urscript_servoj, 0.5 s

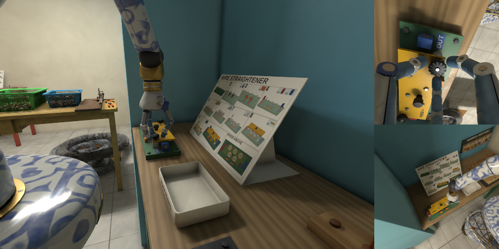R joints -34 33 15 108 -12 41 -107, 374 318 69, 0 0 -100, -96 29 0, 36, tips 0 -26 146, 22 13 146, -22 13 146. Torso joints 536. Base. Camera 289 -264 280, 31 90 -29, 95 -32 1
servoj([-0.5855, 0.5685, 0.2610, 1.8828, -0.2144, 0.7117, -1.8762])
rq_move(191)
set_thumb([0.000, -0.026, 0.146])
set_index([0.022, 0.013, 0.146])
set_middle([-0.022, 0.013, 0.146])
set_torso([0.536])
set_base([0.000, 0.000, 0.0000])

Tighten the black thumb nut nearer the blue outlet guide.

servoj([-0.4825, 0.5883, 0.3933, 1.8840, -0.3297, 0.7230, -2.3791])
rq_move(209)
set_thumb([0.000, -0.018, 0.146])
set_index([0.021, 0.012, 0.146])
set_middle([-0.019, 0.011, 0.147])
